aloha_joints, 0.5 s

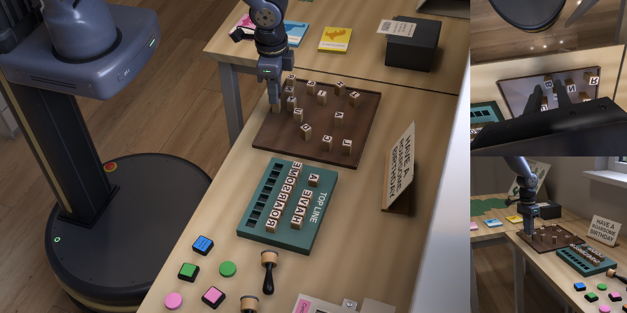R joints -9 54 93 0 32 1, 492 70 57, 1 0 -100, -14 99 0, 28. Torso joints 547. Base. Camera 850 -839 869, -33 62 -72, 92 37 -10
[-0.158, 0.947, 1.623, 0.006, 0.563, 0.009, 0.25, 0.547, 0.000, 0.000, 0.000]

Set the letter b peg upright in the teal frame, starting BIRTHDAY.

[-0.157, 0.999, 1.610, 0.006, 0.525, 0.009, 0.00, 0.547, 0.000, 0.000, 0.000]
